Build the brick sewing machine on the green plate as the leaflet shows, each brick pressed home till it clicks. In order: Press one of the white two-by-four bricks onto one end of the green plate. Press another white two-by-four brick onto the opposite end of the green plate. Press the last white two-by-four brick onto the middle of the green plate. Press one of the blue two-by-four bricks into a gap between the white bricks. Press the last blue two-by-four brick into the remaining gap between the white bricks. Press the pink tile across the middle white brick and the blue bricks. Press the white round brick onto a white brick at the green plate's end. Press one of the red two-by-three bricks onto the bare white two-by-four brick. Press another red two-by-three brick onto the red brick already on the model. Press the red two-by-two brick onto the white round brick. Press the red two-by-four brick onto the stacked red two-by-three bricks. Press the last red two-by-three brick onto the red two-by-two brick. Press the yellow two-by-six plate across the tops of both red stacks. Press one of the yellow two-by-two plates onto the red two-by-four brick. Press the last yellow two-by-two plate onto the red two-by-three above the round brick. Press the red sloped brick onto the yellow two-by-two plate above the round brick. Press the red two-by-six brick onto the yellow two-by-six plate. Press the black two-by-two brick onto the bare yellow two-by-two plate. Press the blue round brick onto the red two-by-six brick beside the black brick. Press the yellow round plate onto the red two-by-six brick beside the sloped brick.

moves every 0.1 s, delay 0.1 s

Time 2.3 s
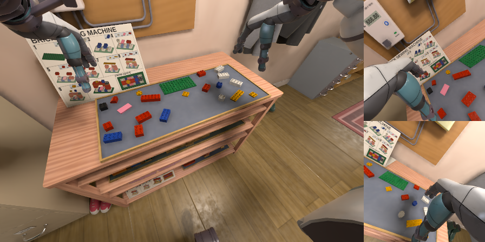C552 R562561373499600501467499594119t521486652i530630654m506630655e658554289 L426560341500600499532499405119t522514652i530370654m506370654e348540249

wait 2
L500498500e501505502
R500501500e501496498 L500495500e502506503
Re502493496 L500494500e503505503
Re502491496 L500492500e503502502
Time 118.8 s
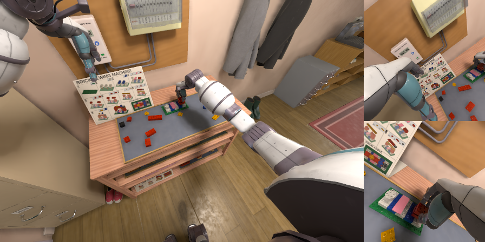C552 R500665433500600500456501590025t521535652i534581654m509581654e583625322 L418567364500600499532499405119t522514652i530370654m506370654e355570270

R499503499
R500502500
R500502501
R499503501
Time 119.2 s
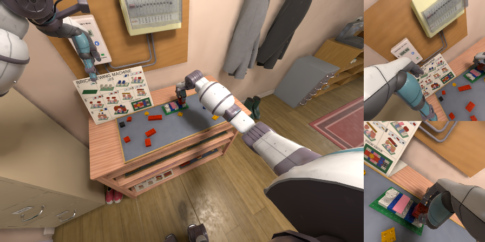C551 R500666433500600500456500590025t521535652i534581654m509581654e583625322 L418567364500600499532499405119t522514652i530370654m506370654e355570270

R499505500
R499510500
R500515500
R500519500
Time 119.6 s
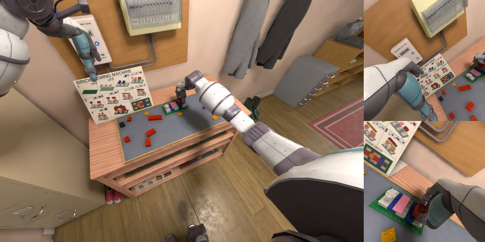C551 R499667434500600500456500590025t521535652i534581654m509580654e582626322 L418567365500600499532499405119t522514652i530370654m506370654e355570271

R500521500
R500521500
hold
hold
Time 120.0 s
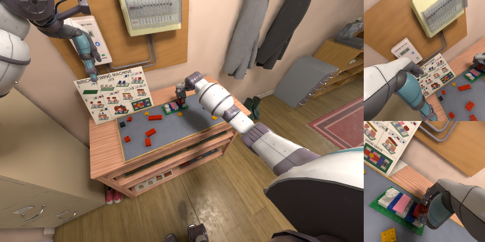C551 R499667435500600501456499590025t521535652i533581654m509580653e582626323 L418567365500600499532499405119t522514652i530370654m506370654e355570271

hold
R500511500t503526492i499488497m499488496
R500503500t501509498i500496499m500496499
R500501500t500499500i499500500m500499500
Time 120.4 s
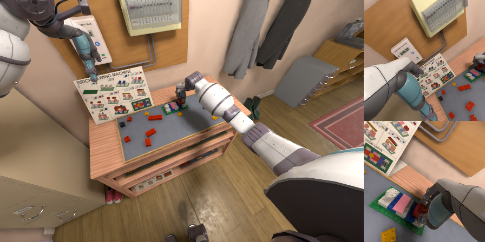C551 R499667433500600500456500590026t521534652i534581654m509580653e583626322 L418567364500600499532499405119t522514652i530370654m506370654e355570270

R500501500i500501500m500501500
Rt500500499i500501500
R500498499i500501500m500501500
R499488499t500498500i500503500m500503500e504494504
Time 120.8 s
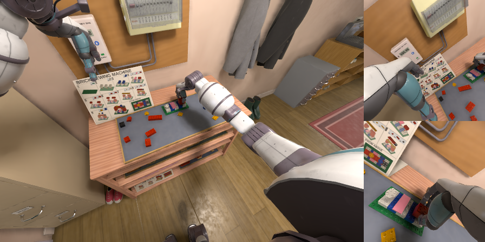C551 R500666433500600500456500590030t521532652i533583654m509582654e583625321 L418566364500600499532499405119t522514652i530370654m506370654e355570270

R496478497
R484477486500499500500t500495501i500505500m500506500
R470485472
R462494464500498500500m500504501
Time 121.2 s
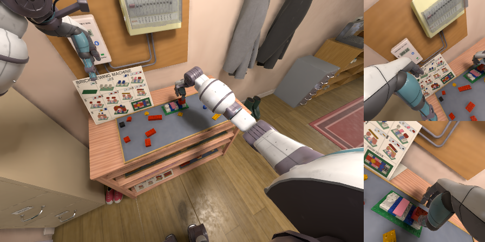C552 R495658429500600500455500589037t521529653i533587654m509587654e582625322 L418566364500600499532499405119t522514652i530370654m506370654e355570270

R460499464500498500500i500502501
R461503464499498500500
R461504464499498500500
R461505464499498500500
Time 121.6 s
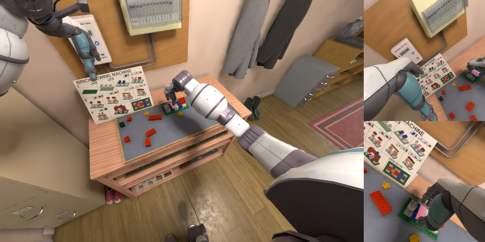C552 R478658414500600500453500588042t521527653i533590655m509589654e576630319 L418566364500600499532499405119t522514652i530370654m506370654e355570270

R461504464500498500500
R461504464500498500500e481509493
R461504464499498500500e480509494
R461504464499498500500e477509493
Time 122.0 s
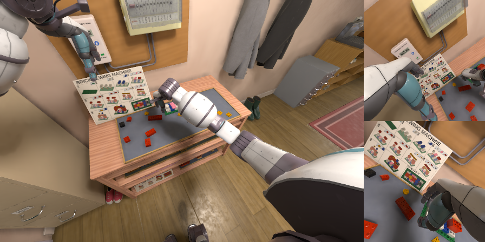C551 R461659399500600500450500587042t521527653i533590655m509589654e567635316 L418567364500600499532499405119t522514652i530370654m506370654e355570270

R461506464500498500500e476511491
R460504465e475510491
R461504464499498500500
R461503464499498500500
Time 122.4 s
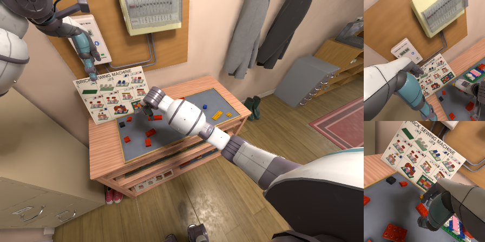C552 R444661383500600500448500586042t521527653i533590655m509589654e556639312 L418567364500600499532499405119t522514652i530370654m506370654e355570270

R461503464500498500500
R461505464500498500500
R461505464500498501500
R461508464500498501500e473505489
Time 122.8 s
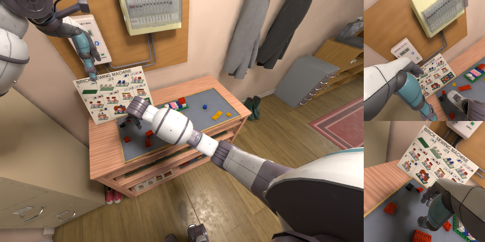C552 R425663366500600500445500584042t521527653i533590655m509589654e544642307 L418567364500600499532499405119t522514652i530370654m506370654e355570270

R464512467
R474516477500499500500
R485519486
R494512494
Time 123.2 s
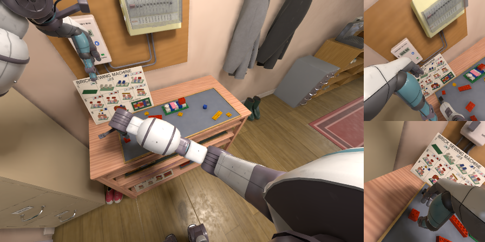C551 R414668356500600500444500583042t521527653i533590655m509589654e536644303 L418567364500600499532499405119t522514652i530370654m506370654e356570270

hold
hold
hold
R501507501
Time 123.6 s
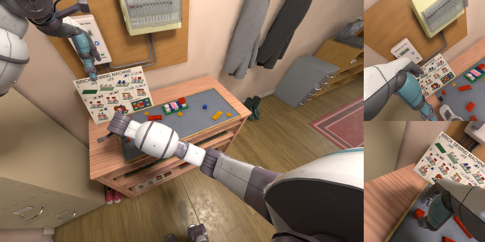C552 R413670355500600500444500583042t521527653i533590655m509589654e536645302 L418567364500600499532499405119t522514652i530370654m506370654e355570270

R502513502
R502516501
R501515500t501501500i500497500m500498500
R501512500t501503500
